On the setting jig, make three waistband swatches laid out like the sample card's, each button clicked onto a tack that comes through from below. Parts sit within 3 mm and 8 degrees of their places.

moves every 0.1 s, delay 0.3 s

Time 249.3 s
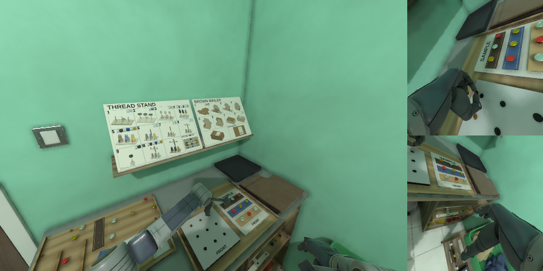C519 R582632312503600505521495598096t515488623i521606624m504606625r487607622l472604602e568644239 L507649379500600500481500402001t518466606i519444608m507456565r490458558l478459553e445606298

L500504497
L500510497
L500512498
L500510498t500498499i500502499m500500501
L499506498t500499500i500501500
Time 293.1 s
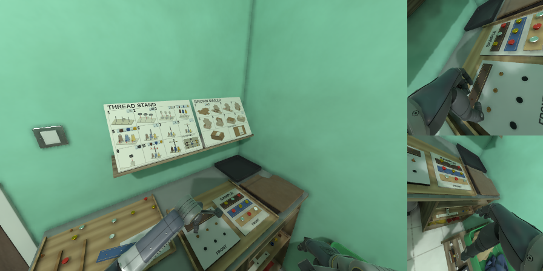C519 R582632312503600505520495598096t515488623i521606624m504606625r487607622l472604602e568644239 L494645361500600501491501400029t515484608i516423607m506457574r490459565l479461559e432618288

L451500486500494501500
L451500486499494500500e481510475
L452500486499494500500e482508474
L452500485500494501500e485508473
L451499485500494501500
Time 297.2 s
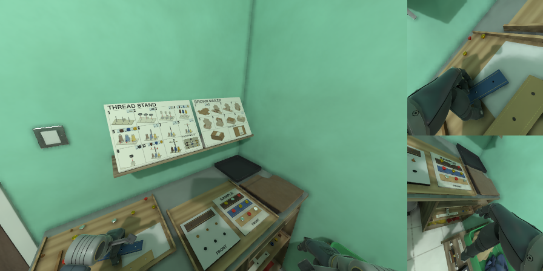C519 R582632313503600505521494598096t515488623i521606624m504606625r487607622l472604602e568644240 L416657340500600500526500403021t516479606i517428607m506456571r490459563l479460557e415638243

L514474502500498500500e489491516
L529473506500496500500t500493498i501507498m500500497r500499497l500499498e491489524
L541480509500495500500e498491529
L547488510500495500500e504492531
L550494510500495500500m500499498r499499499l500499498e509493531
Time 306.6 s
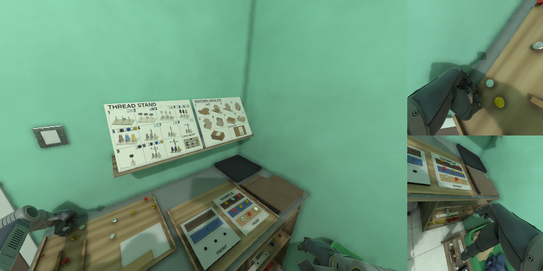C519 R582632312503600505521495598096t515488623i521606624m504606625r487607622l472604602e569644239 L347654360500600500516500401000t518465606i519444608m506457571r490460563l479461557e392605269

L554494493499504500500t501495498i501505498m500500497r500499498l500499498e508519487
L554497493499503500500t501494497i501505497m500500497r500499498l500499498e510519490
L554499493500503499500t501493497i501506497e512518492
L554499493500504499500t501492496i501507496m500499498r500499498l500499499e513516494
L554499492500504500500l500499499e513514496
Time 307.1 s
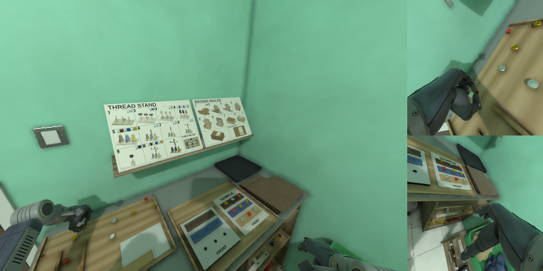C519 R582632313503600505521494598096t515488623i521606624m504606625r487607622l472604602e568644240 L371644357499600500510500400000t518466606i519444608m507456566r490460559l479460553e394616260

L554500492500503500500r500499499
L553500493500503499500m500499499r499498499
L553499493499504499500
L553499493499504500500
L553500493500503500500e511506504
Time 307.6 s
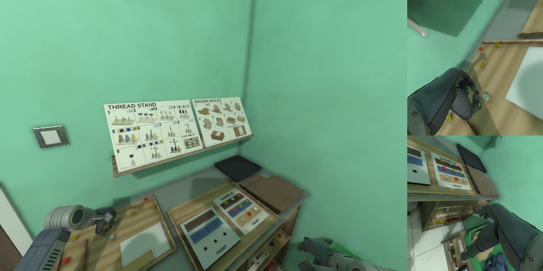C519 R582632313503600505521494598096t515488623i521606624m504606625r487607622l472604602e568644240 L401644354499600501504501400001t518465606i519444608m507455563r490459556l478459551e401625257

L553500492500503500500
L553499492500504500500
L553499493500504499500
L553500493500504499500t501494497i501506496
L553500492500503500500i501505497e511499515
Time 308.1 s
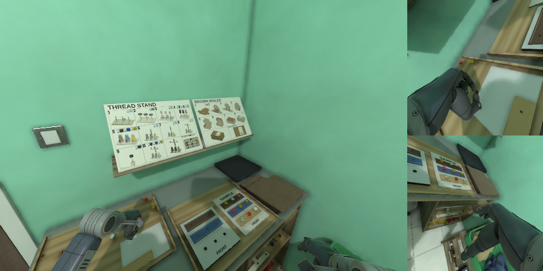C519 R582632313503600505521495598096t515488623i521606624m504606625r487607622l472604602e568644239 L428644350500600500498500400001t518465606i519444608m506455563r490457556l478458551e408630258

L553499492500503500500t500497499i500503498m500500501
L552499493500504500500t500496498m500501502r500500501l500500501
L552499493500504500500t500497498
L553499493500503499500m500501502r500501502l501501501
L552500492500503499500l501501501e519493522
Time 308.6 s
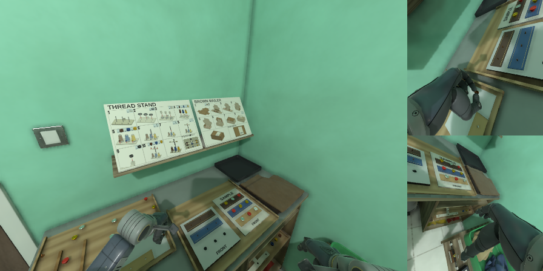C519 R582632313503600505521495598096t515488623i521606624m504606625r487607622l472604602e568644240 L461644346500600500491500400001t518465606i519444608m506455563r490457556l478458551e416630266

L550501492500503500500e520492521
L546503493500503500500e521493517
L533509495501503499500
L518513497500503499500
L507509498500502500500t501497499
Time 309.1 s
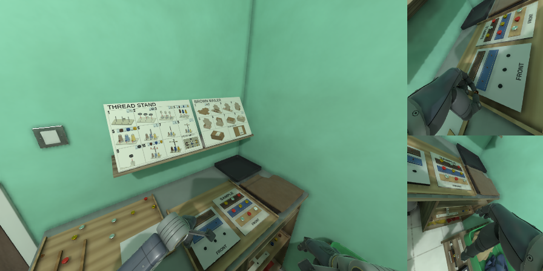C519 R582632312503600505521495598096t515488623i521606624m504606625r487607622l472604602e568644240 L490644342500600500484500401000t518465606i519444608m507456565r490458558l478459553e427627277

L501503499m500500501
L499500499
Lt500497499
L499500499
L500505499
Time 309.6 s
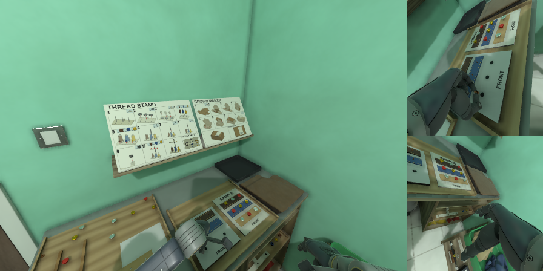C519 R582632312503600505521495598096t515488623i521606624m504606625r487607622l472604602e568644239 L500649341500600500480500402000t518466606i519444608m507456565r490458558l478459553e431627279

L501510498
L501511498
L500510499t500498499
L499506500t500499500i500501500
L499503500t500501500i500499500
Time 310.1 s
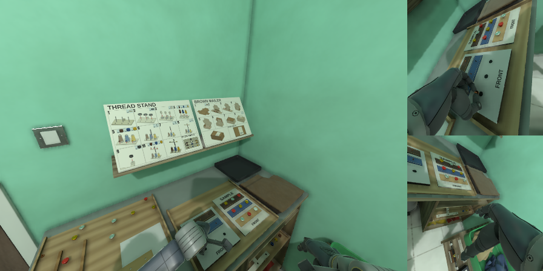C519 R582632312503600505521495598096t515488623i521606624m504606625r487607622l472604602e568644239 L500651341500600500480500402000t518466606i519444608m507456566r490458558l478459553e431628278

Lt500502500i500498500
L500500498t500504500i499495500
Lt500505500i499493500m500500502r500500502l500500502
Lt500502500r500502503l500501504
L499499499m500500506r500503504
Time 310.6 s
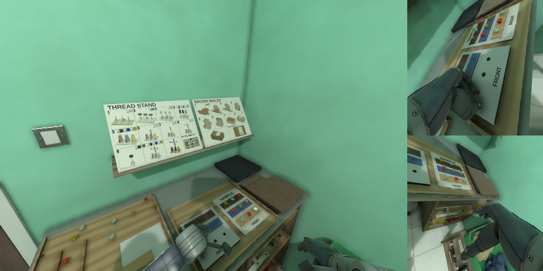C519 R582632313503600505521495598096t515488623i521606624m504606625r487607622l472604602e568644239 L501655341500600500480500402001t518466606i519443608m507456566r490458558l478459553e431629276

L496499499r500502503l501501504
L492498498m500500505r500500502
L491499495r500500502
L493500494r500500502l500500501
L497500495l500500501
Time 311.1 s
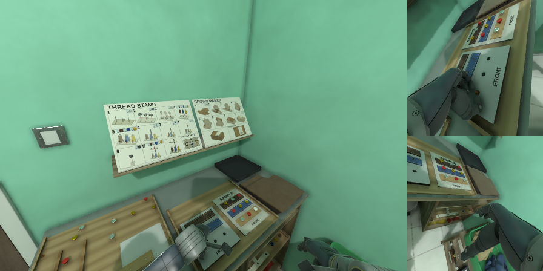C519 R582632313503600505521495598096t515488623i521606624m504606625r487607622l472604602e568644239 L500655341500600500480500402008t518470606i518436608m507456571r490461562l478461557e431630276

L500500497r500499501
L501500498r500499501
L501500497r500499501
L501500497
L502500497
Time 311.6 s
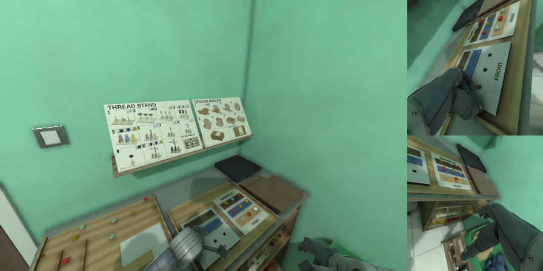C519 R582632313503600505521495598096t515488623i521606624m504606625r487607622l472604602e568644239 L498655339500600500480500402008t518469606i518436608m507456574r490461565l479461559e430631273

hold
L500499499
L499497500
L498494501
L498492500
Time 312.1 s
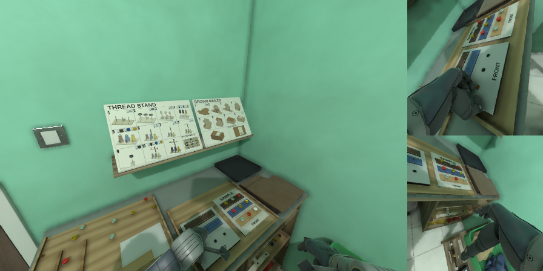C519 R582632313503600505521495598096t515488623i521606624m504606625r487607622l472604602e568644240 L499655338500600500480500402008t518469606i518436608m507456574r490460566l479461559e430631273

L500492500
L505495503
L509498506
L507499504e502494509
L502499501
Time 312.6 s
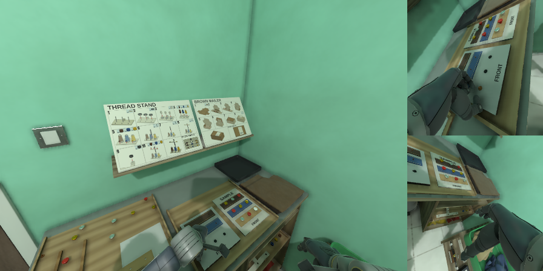C519 R582632313503600505521495598096t515488623i521606624m504606625r487607622l472604602e568644239 L498652338500600500480500402008t518469606i518436608m507456574r490460566l479461559e430630275

hold
hold
L497490498500498500500
L492482497500496500500
L477484494500494500500
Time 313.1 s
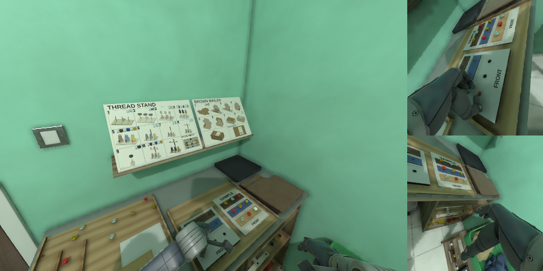C519 R582632312503600505521495598096t515488623i521606624m504606625r487607622l472604602e568644239 L501651340500600500480500402008t518469606i518436608m507456574r490460566l479461559e431628278

L460490491500491500500
L451496488500490500500
L449499488500490500500e481512471
L449500488500490500500e483511470
L449500488499490501500e488511469
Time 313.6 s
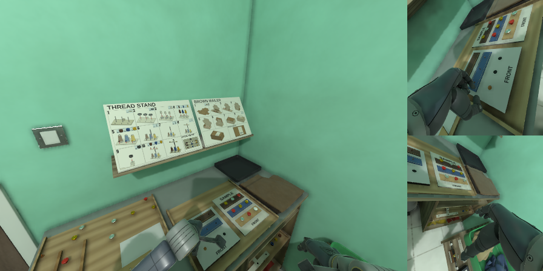C519 R582632312503600505521495598096t515488623i521606624m504606625r487607622l472604602e568644239 L491645338500600500490500401008t518469606i518436608m507456574r490460566l479461559e428629275

L449500488499490501500e492511468
L449500488500489500500e495510468
L449500488500489500500
L449499488500490501500
L449500488500490501500
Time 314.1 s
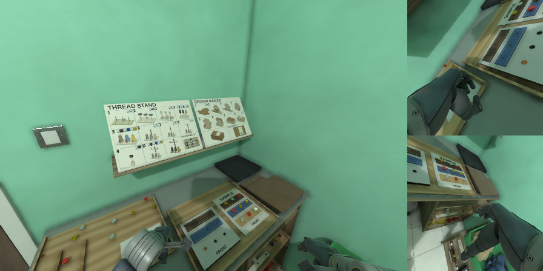C519 R582632313503600505521495598096t515488623i521606624m504606625r487607622l472604602e568644240 L462645332500600500509500400008t518469606i518436608m507456574r490460566l479461559e420636257

L450500488500490500500
L450500488499490500500e501503482
L449499488499490501500e498501486
L449500488500490501500e499501488
L450501488500490500500e499501490
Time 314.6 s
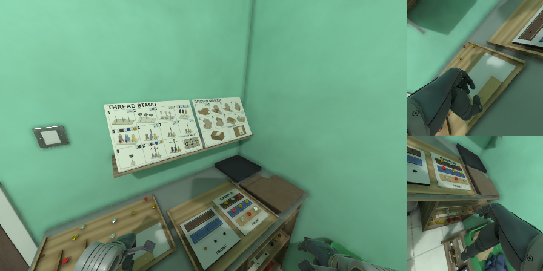C519 R582632313503600505521495598096t515488623i521606624m504606625r487607622l472604602e568644240 L434645326501600501529500404008t518469606i518436608m507456574r490460566l479461559e422641241

L452504489500490500500e500500491
L457509490500490501500e502501492
L471515492500491501500
L485517495500492500500
L495511498
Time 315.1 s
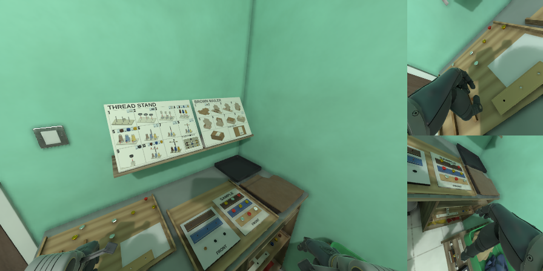C519 R582632313503600505521495598096t515488623i521606624m504606625r487607622l472604602e568643240 L408646320501600500545500411008t518469606i518436608m507456574r490460566l479461559e422641234

hold
hold
L500499499
L500500499
L501505500
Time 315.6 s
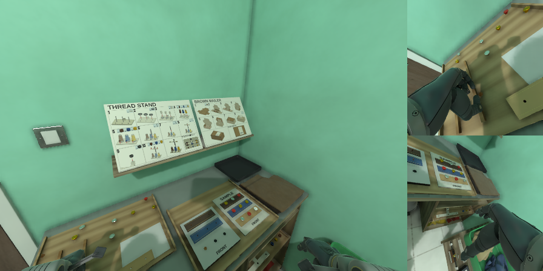C519 R582632313503600505521495598096t515488623i521606624m504606625r487607622l472604602e569644240 L397652318501600500556500417008t518469606i518436608m507456574r490460566l479461559e426643232

L502510500
L501511499
L500510499t500496500i501504500
L500506500t500495500i501505500
L500504499i501505500
Li500505500
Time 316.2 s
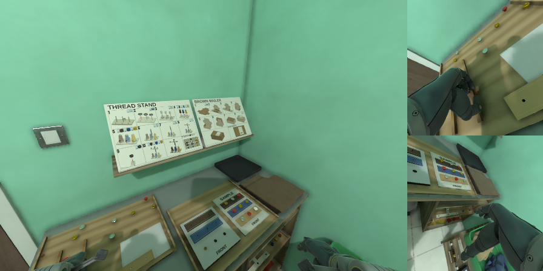C519 R582632313503600505521495598096t515488623i521606624m504606625r487607622l472604602e569644240 L398656318500600500556500417008t518469606i518436608m507456574r490460566l479461559e430644231

Li500505500
Lt499498500i500505500
Lt499497500i501505500
Lt499500499i500502499
Lt500497497i501504497m500500498r500500498l500500498
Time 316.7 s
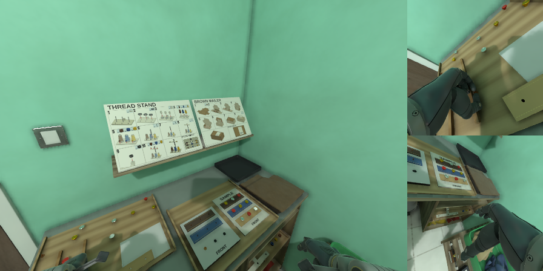C519 R582632313503600505521495598096t515488623i521606624m504606625r487607622l472604602e568644240 L397658318500600500557500418001t519465607i518443608m507456574r490460566l479461559e431644231

L500500498t500494496i501507496m500500497r500500497l501500497
L501491498500501500500t500494496m500500497r500500497
L504480500500502500500t500493496m500500497r500500497l501499497
L517473504500505500500t500495497i501505497m500500497r500500497
L531473508500508500500t500497498i501503498m500500497l500500498
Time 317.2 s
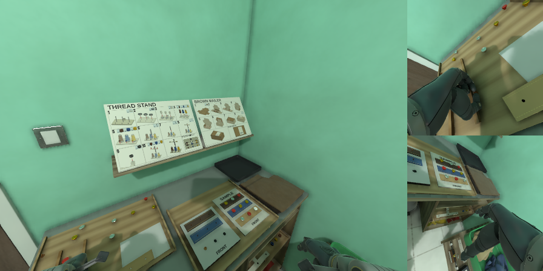C519 R582632313503600505521495598096t515488623i521606624m504606625r487607622l472604602e568644240 L398657318500600500557500418000t519465606i519444608m507456572r490460564l479461558e431644231

L542481511500510500500m500500497r500499497l500500498e484494512
L549489512500510500500t500496498i501504498m500500497e488495513
L551494513500509500500l500499499
L551497513500509499500t500495498r500499499l500499499
L551498513500509499500i501505498m500499498r500499499l500499499
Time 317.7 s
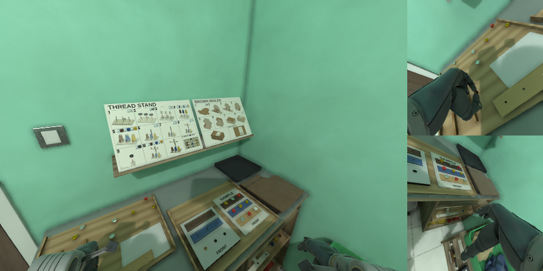C519 R582632313503600505521494598096t515488623i521606624m504606625r487607622l472604602e568644240 L410646321500600500547500412001t518466606i519444608m507456567r490460560l479460554e422641236

L551499513500509500500r500499498l500499499
L551500513500510500500t500497499i500504498m500500499r500499499e495492526
L551500513501510499500t500496498e497491529
L551499513501509499500m500500501r500500501l501501501e502491531
L551499513500509499500e506489533
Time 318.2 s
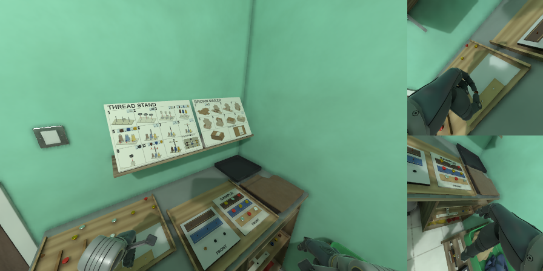C519 R582632313503600505521494598096t515488623i521606624m504606625r487607622l472604602e568644240 L439644329499600499530500405001t518465606i519444609m507455564r490458558l478459552e419639247

L551499513500509500500e509488533
L550500513501509500500i501504497e512488533
L550499513501510499500e515487531
L551499513500510499500l500500499e519486530
L551499513500509499500t501495497i501505497m500500499r499499499l500499499e522485529
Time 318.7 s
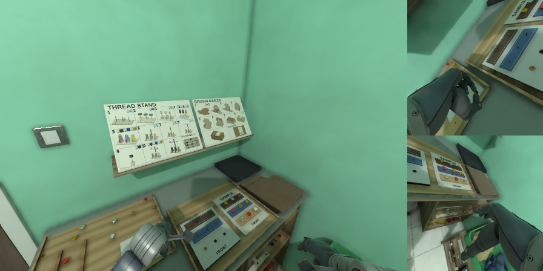C519 R582632313503600505521494598096t515488623i521606624m504606625r487607622l472604602e568644240 L468644337499600500513500401001t518466606i518444608m507455565r490458558l479459553e421633265

L550499513501509499500t501494497i501506497r499499498e524485527
L548501512501509500500t500493497l500499499e524485523
L544503511500509500500t500492497i501507496m500500499
L531509508500509499500
L517513504501507499500
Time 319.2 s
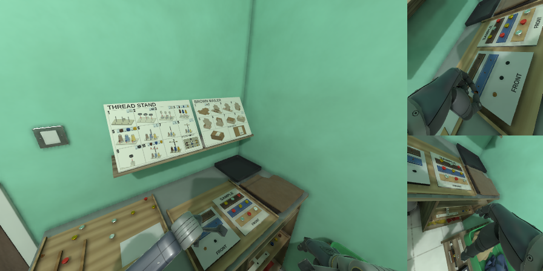C519 R582632312503600505521495598096t515488623i521606624m504606625r487607622l472604602e568644239 L494644343500600499496499400001t518466606i519444608m507455564r490457558l479459552e432625282

L505509501
L500503499t500494497i501506497
Lt500496498i501504498
L499499499500501500500t500497498m500500501
Lm500500502r500501501l500501501
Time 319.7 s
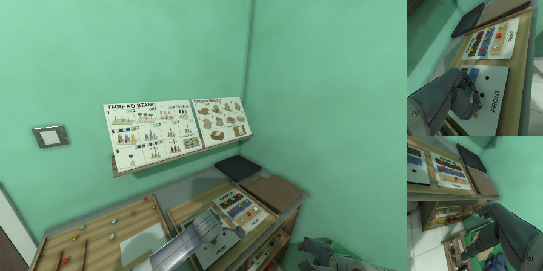C519 R582632312503600505521495598096t515488623i521606624m504606625r487607622l472604602e568644239 L512649348500600500481500402001t518465607i518444608m507455563r490457556l478458551e440621287

hold
L499500499i500503498r500501502l501501502
L500505499
L500510498
L500512498
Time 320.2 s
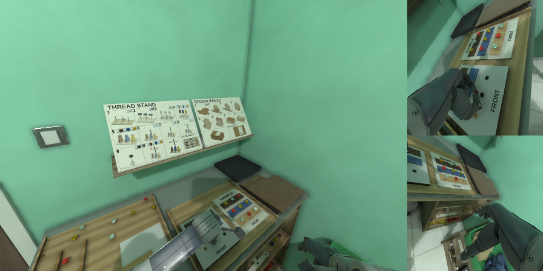C519 R582632312503600505521495598096t515488623i521606624m504606625r487607622l472604602e568644239 L512649348500600500480500402001t518466607i519444608m507455565r490458557l478459552e440621287

L500510499t500497499m500500501
L500506499t500499500i500501500m500500501
L499503499t500501500i500499500m500500499
L499501499t500502500i500498500m500500499
Lt500504500i499496500
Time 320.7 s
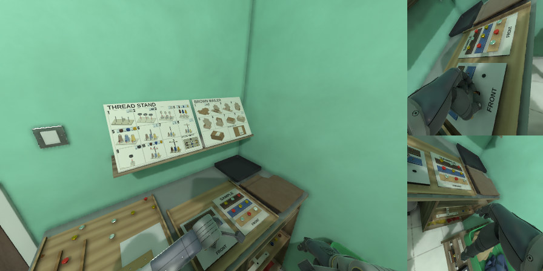C519 R582632312503600505521495598096t515488623i521606624m504606625r487607622l472604602e568644239 L512654348500600500480500402001t518466607i519444608m507455565r490458559l479459553e440623285

Lt500505500i499495500
Lt500502500i499494500m500501504r500501503l500501502
L499498499m500501507r500501505l500501504
L498489499500499500500m499501507
L493479498500497500500t499500500m499500505r500500504l501501504
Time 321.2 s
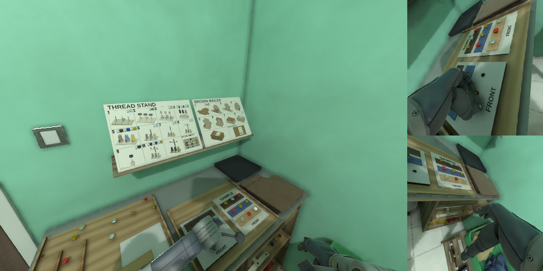C519 R582632312503600505521495598096t515488623i521606624m504606625r487607622l472604602e568644239 L512655348500600500480500402006t518469607i518440608m507455565r490458559l479459553e440623285

L477478497500495500500e487497501
L459482497500494500500m500500502e476503493
L449489495500494500500e472509484
L446496495500493500500e473512479
L446499495500493500500e475512476
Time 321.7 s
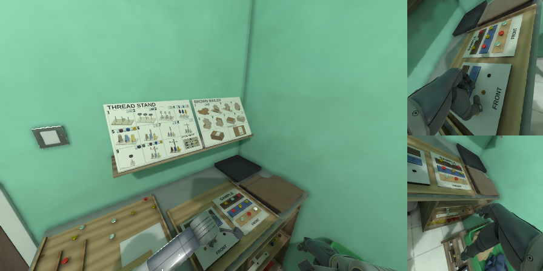C519 R582632312503600505521495598096t515488623i521606624m504606625r487607622l472604602e568644239 L507648348500600500485500401008t518470607i518436608m506457573r490459565l479461559e437622286

L446499495500493500500e477511474
L446500495500493500500e479510474
L445500495499493500500r500501501
L445500495499493501500
L446500495500494501500
